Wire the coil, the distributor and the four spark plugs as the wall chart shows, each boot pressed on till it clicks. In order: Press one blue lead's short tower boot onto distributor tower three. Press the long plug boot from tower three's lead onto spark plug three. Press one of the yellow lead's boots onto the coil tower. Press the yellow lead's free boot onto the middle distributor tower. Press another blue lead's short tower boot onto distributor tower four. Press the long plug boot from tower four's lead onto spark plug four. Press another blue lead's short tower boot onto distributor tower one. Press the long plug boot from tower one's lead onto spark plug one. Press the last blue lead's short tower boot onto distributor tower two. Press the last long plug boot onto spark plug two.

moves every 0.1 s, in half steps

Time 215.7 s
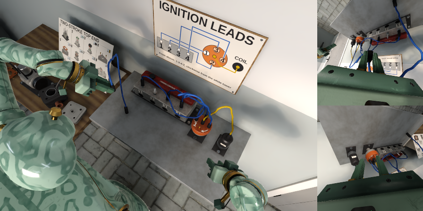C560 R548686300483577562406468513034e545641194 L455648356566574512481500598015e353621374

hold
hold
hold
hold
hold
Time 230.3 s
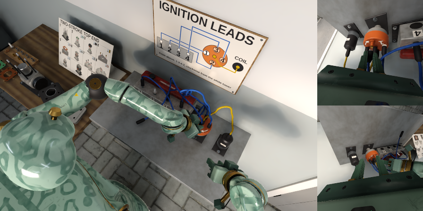C560 R549686300483577562406468513034e545641194 L544699344561574529457500590015e445640352

hold
hold
hold
L500496500
hold
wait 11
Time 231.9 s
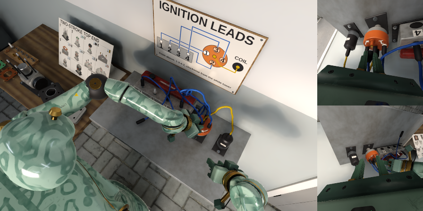C560 R549686300483577562406468513034e545641194 L544698344561574529457500590015e445639352

hold
hold
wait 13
L498508502
L500518502500498498500
L500520502
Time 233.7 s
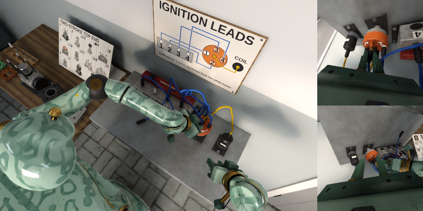C560 R548686300483577562406468513034e545641194 L544700345561574529456501590015e445641352

L498518500
L498518500
L500518500
L500518500
L500522500
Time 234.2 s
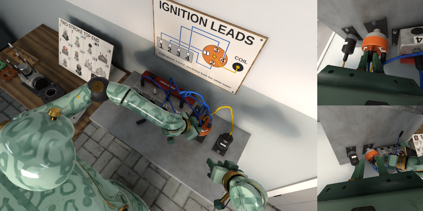C560 R548686300483576562406468513034e545641194 L544705345561573530456501590015e446644351

L500524500
L500528500
L500526500
L498518500
L498510500
